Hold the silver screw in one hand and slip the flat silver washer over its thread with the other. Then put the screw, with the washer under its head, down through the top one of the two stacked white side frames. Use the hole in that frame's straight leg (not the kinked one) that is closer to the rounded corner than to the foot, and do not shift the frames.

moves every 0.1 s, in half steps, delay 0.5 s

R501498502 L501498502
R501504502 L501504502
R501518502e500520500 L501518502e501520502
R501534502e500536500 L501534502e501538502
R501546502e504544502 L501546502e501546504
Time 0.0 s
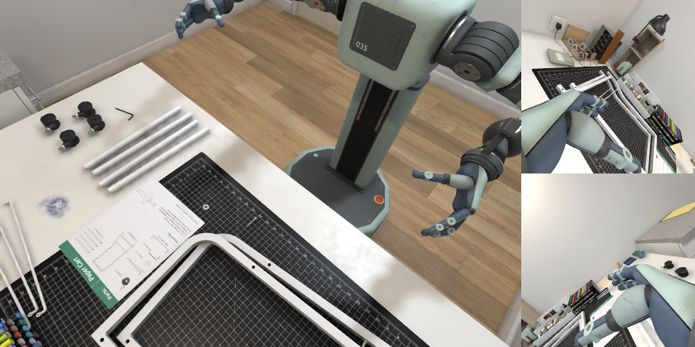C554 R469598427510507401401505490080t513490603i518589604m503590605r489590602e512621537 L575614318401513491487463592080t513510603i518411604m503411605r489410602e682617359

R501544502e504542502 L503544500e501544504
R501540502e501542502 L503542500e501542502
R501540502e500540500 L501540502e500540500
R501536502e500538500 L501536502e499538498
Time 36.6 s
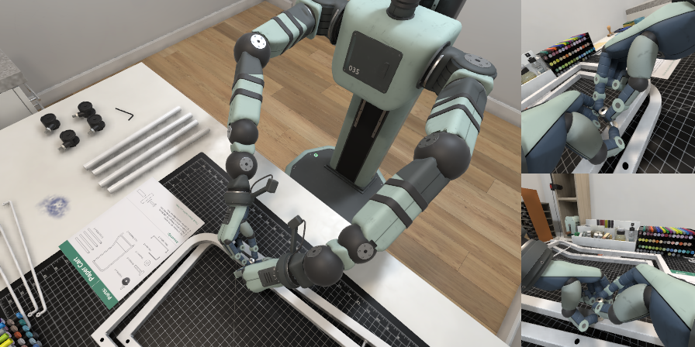C554 R499661310548566442427493432003t513528605i514549606m506537556r491535550e500612423 L501672308480588544591500542005t515474590i515450592m506463554r491465549e588609340

hold
hold
hold
hold
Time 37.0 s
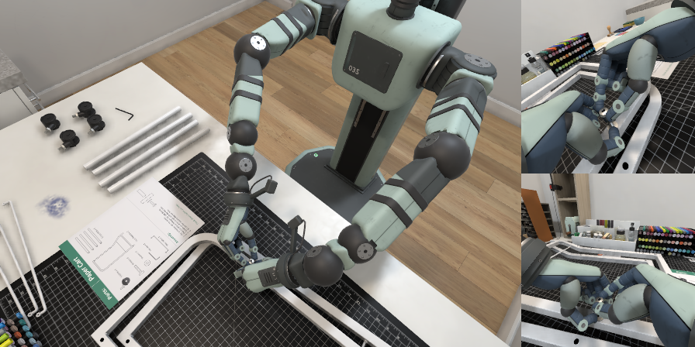C554 R499662310548566442427493432003t513528605i514549606m506537556r491535550e500612423 L501672308480588544591500542005t515474590i515450592m506462554r491465548e588609340

R503500503
hold
hold
hold
R501498504
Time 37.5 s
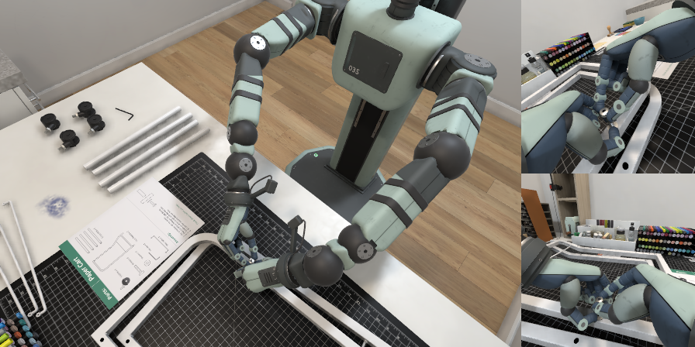C554 R499662310548566442427493432003t513528605i514549606m506537556r491535550e499612423 L501672308480588544591500542005t515474590i515450592m506462554r491465548e588609340

R501496504e497512500
Re500512500
hold
hold
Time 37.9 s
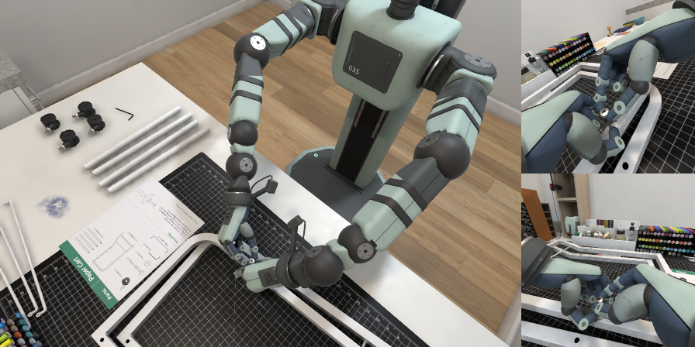C554 R499662310548566442427493432003t513528605i514549606m506537556r491535550e499612423 L501672308480588544591500542005t515474590i515450592m506462554r491465548e588609340

hold
R503498503
hold
R501500502
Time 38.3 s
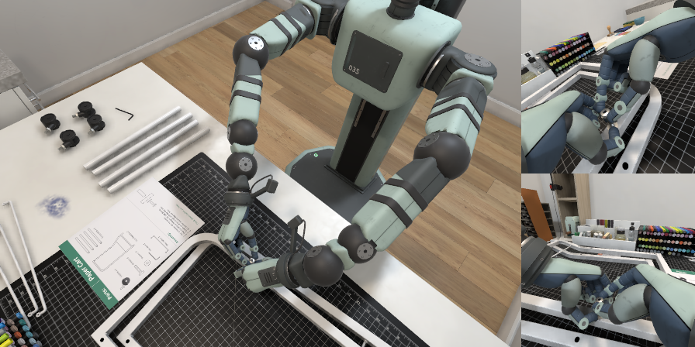C554 R499662310548566442427493432003t513528605i514549606m506537556r491535550e499613424 L501672308480588544591500542005t515474590i515450592m506462554r491465548e588609340

hold
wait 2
L503498503
L503496503
L503492503
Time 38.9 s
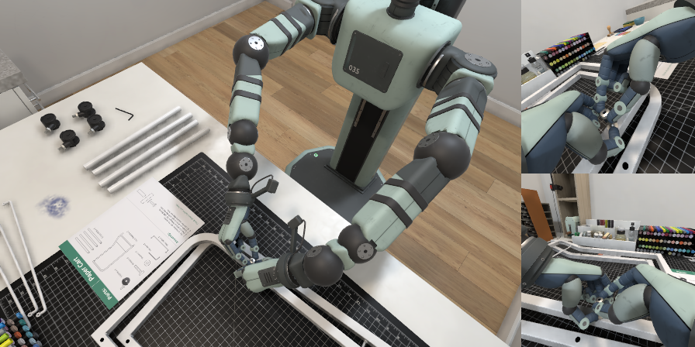C554 R499662310548566442427493432003t513528605i514549606m506537556r491535550e499613424 L501672308480588544591500542005t515474590i515450592m506462554r491465548e588609340

R501496504 L501488502t500497499i500503499
R501494504 L501486502m500501501r500500501
R500494503 L501486504t500498498i500502499m500501502r500500502
R500494503 L501488504
L503488503
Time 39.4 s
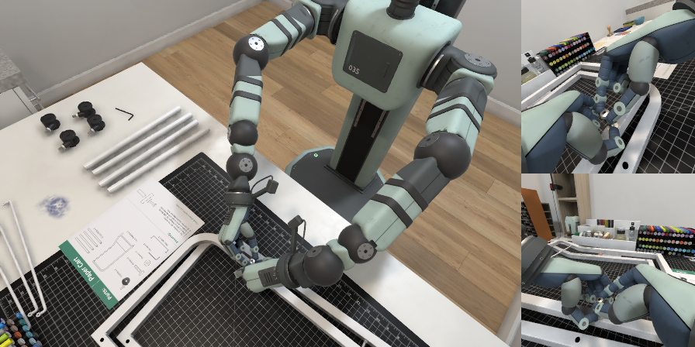C554 R499662310548566442427493432003t513528605i514549606m506537556r491535550e499614424 L501672308480588544591500542005t515474591i515450592m506462554r491465548e588608340

R500496503
R500496503 L503494503
hold
R503498503
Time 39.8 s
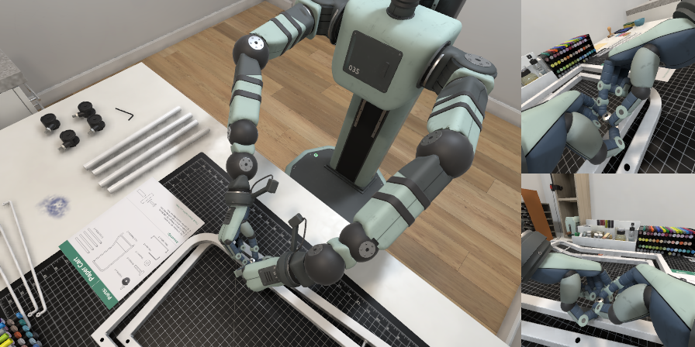C554 R499661310548566442427493432003t513528605i514549606m506537556r491535550e499613424 L501670308480588544591500542004t515474590i515450592m506463556r491465549e588607340

hold
hold
R504498502 L503500503
R506500500t502505498 L506502500
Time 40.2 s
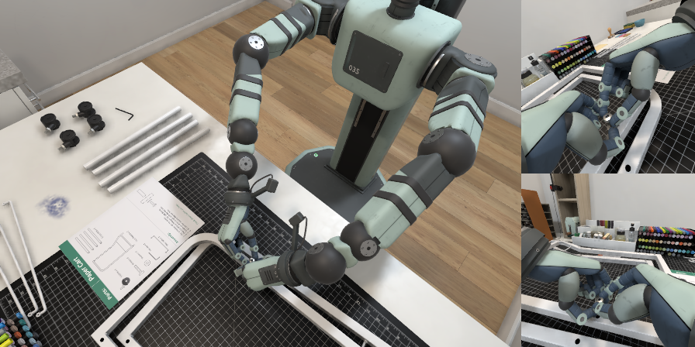C554 R499661310548566442427493432003t513528605i514549606m506537556r491535550e499613424 L501669308480588544591500542004t515474590i515450592m506463556r491465550e588606340

R504502502 L506502500
R504504502 L506502500
hold
hold
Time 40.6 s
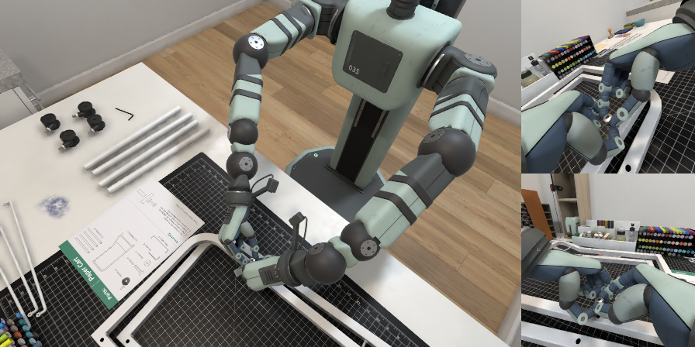C554 R500661310548566442427493432003t513528605i514549606m506537556r491535550e499613424 L501669308480588544591500542004t515474590i515450592m506463556r491465550e588606340

L501498504
hold
Rt500504499
hold
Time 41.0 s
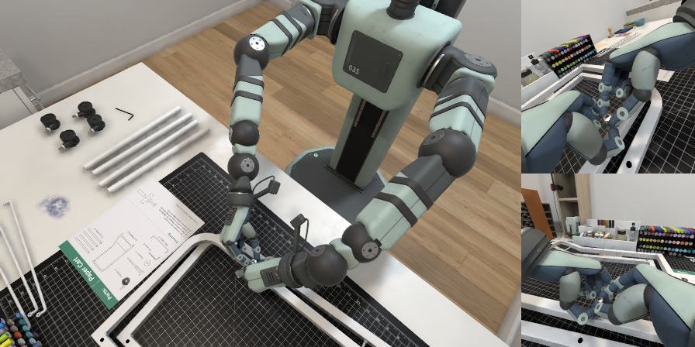C554 R500662309548566442427493432003t514528604i514549606m506537556r491535550e499613423 L502670308480588544591500542004t515474590i515450592m506463556r491465550e589606340

hold
R501500504
L501500504
R500502503
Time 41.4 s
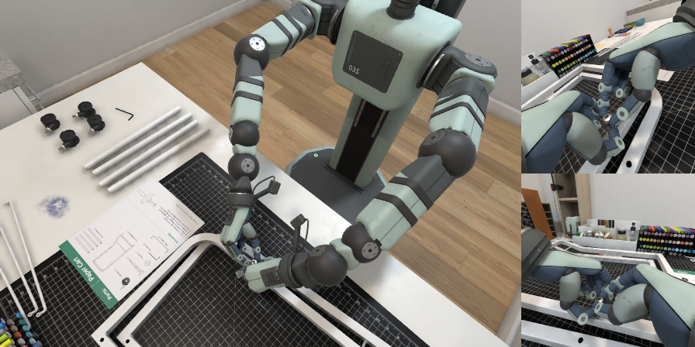C554 R500662309548566442427493432003t514528604i514549606m506537556r491535550e500613423 L502670308480588544591500542004t515474590i515450592m506463556r491465550e589606340

R500502503 L501502504
hold
R501500504 L503500503
R501500504
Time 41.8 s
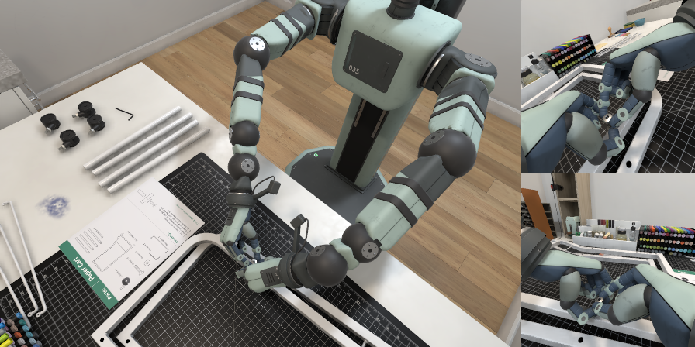C554 R500662310548566442427493432003t514528604i514549606m506537556r491535550e499613423 L502670308480588544591500542004t515474590i515450592m506463556r491465550e589606340

hold
hold
R500502503 L501502504
R500504503 L501504504
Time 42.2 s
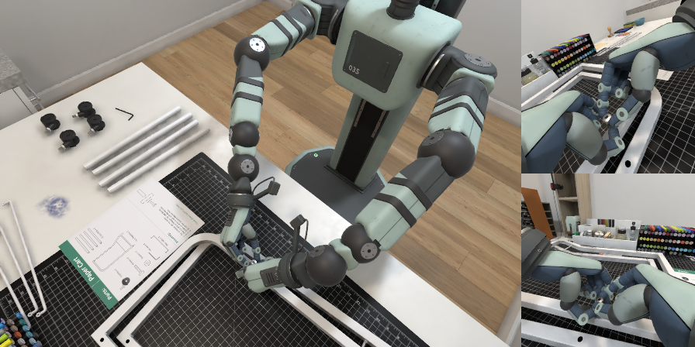C554 R500663310548566442427493432003t514528604i514549606m506537556r491535550e500614423 L502670308480588544591500542004t515474590i515450592m506463556r491465550e589607340

R503506503 L501506504
hold
R500500503
R500498503
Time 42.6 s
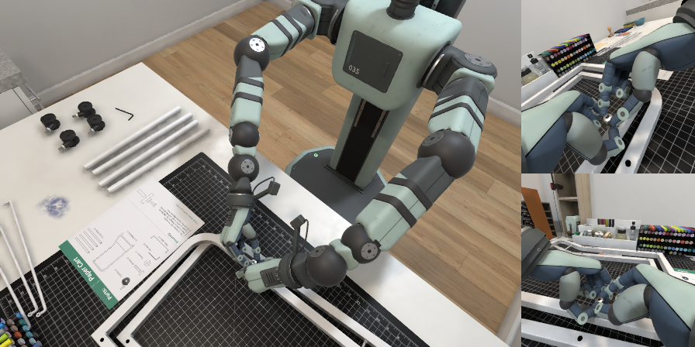C554 R500663310548566442427493432003t514528604i514549606m506537556r491535550e500614423 L502671308480588544591500542004t515474590i515450592m506463556r491465550e589607340

L503500503
hold
Lt500499500m500500501
Li500501500m500500501
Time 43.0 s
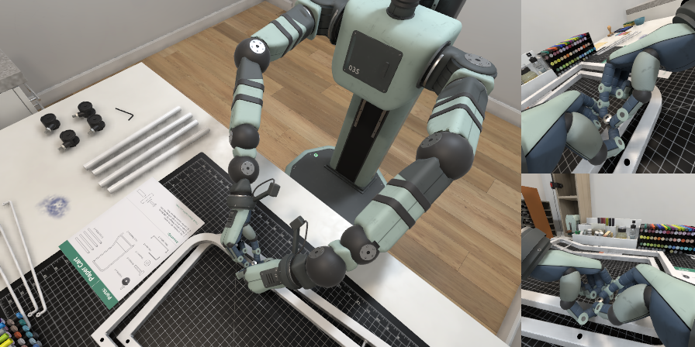C554 R500664310548566442427493432003t514528604i514549606m506537556r491535550e500615423 L502672308480588544591500542004t515474590i515450592m506463556r491465550e588608340

Lt500501500i500499500m500500499
Lm500500499
Lt500501500i500498500
Lt499504500i499495500m500500503r500501502
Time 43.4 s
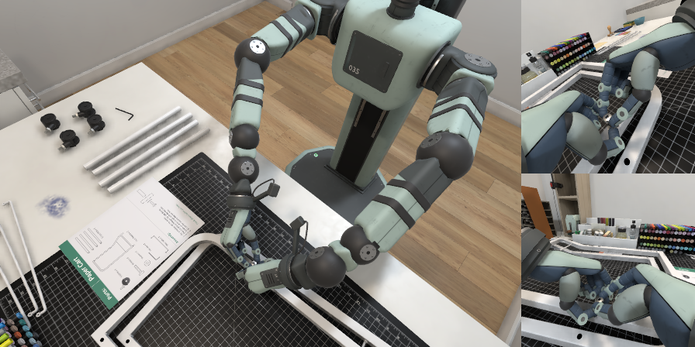C554 R500664310548566442427493432003t514528604i514549606m506537556r491535550e500615423 L502672308480588544591500542004t515474590i515450592m506463556r491465550e588608340

Li499494500r500501503
Lt500502500m500500503
Lm500500503r500500502
Rt499504499 Lm500500503r500500502
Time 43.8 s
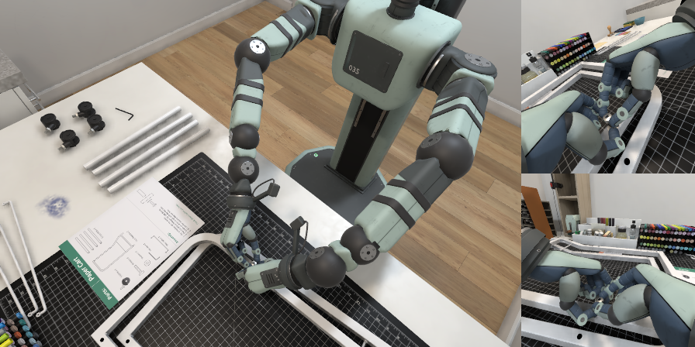C554 R500664310548566442427493432003t514528604i514549606m506537556r491535550e500615423 L502672308480588544591500542006t515475590i515449592m506463556r491465550e588608340

L501496502
L505494493r500500502
L514492485m500500501
R501502504 L527482482
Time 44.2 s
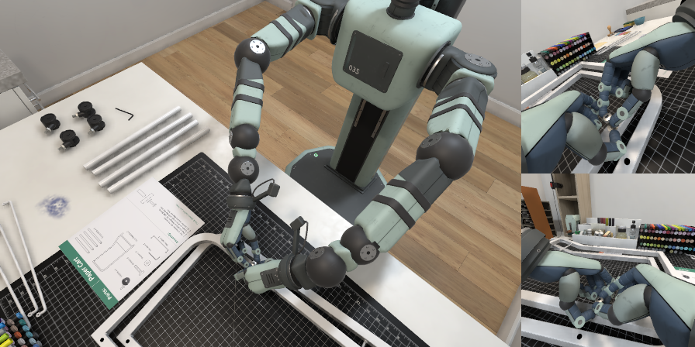C554 R500664310548566442427493432003t514528604i514549606m506537556r491535550e500615423 L502672308480588544591500542011t515478590i514443592m506463559r491466553e588608340

R501504504 L540470481
R501504504 L553458488
R501504502 L563446493
R503504503 L563440496e560446490
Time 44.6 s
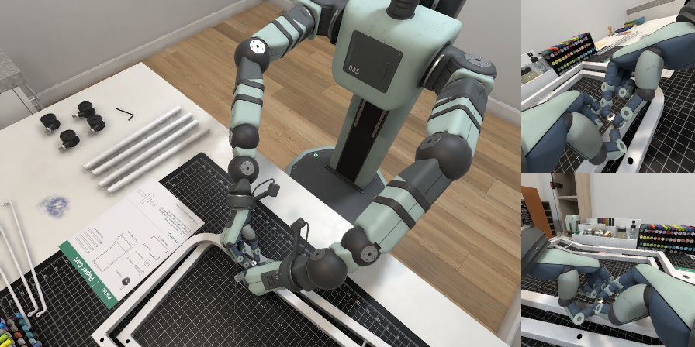C554 R500664310548566442427493432003t512528604i514549606m506537556r491535550e500615423 L502672306480588544591500542011t515477590i514443592m506463562r491466555e588609340

R501504504 L558442497
R498504504 L544456499
R500504503 L527472500
Rt501504499 L513486502
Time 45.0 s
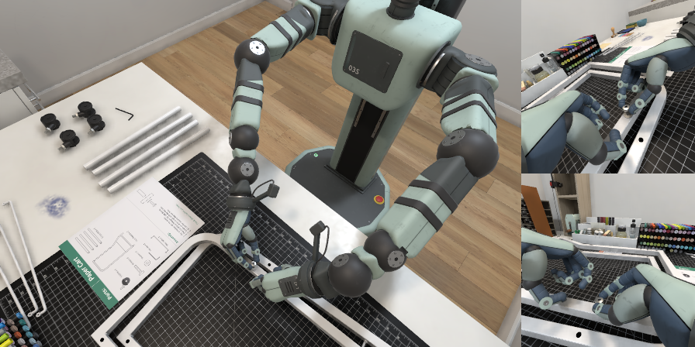C554 R500665310548566442427493432003t512528604i514549606m506537556r491535550e500615423 L512665302480588544591500542011t515477590i514443592m506463562r491466555e595603337

hold
hold
hold
L500498503
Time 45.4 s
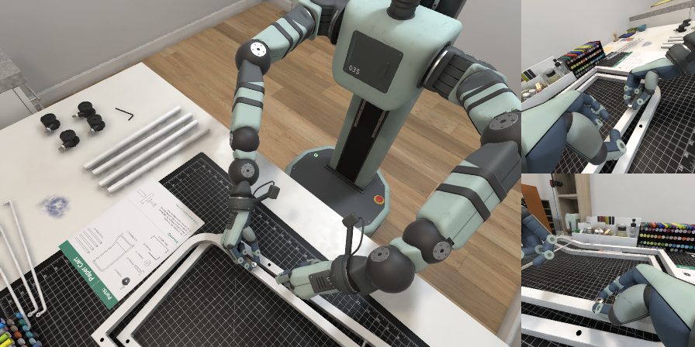C554 R500667310548566442427493432003t512528604i514549606m506537556r491535550e500616423 L523654301479588544591501542011t515477590i514443592m506463562r491466555e607591335

hold
R500502503
R501504504
R501506504
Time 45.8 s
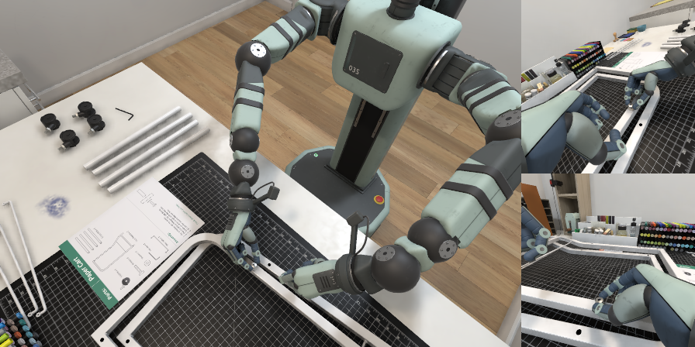C554 R500667309548566442427493432003t513527604i514549606m506537556r491535550e500617423 L524653301480588544591500542011t515477590i514443592m506463562r491466555e609590335

R498504504
hold
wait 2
Rt501502500i500497499
Rt499500500i500499500
